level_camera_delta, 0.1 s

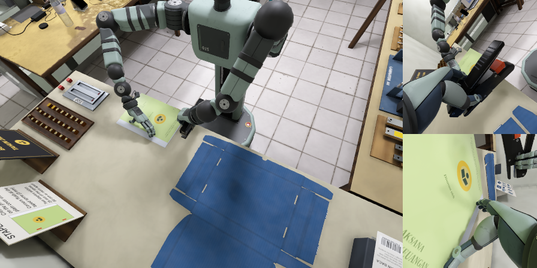R -336 806 477, -24 88 -41, 85 -1 -52, 81, tips 13 -31 89, 18 110 90, 3 111 91, -10 111 88. L -90 684 430, 0 100 4, 84 2 -54, 19, tips 13 -23 104, 19 -55 105, 3 -54 105, -9 -53 102. Base. Camera 1606, -6 87 48, 100 6 0

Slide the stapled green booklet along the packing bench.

R495500508502500500500t505501501i504494504m500500500r500500500 L491499504501500499485t501471488i499516494m500508497r500505498 B500500500
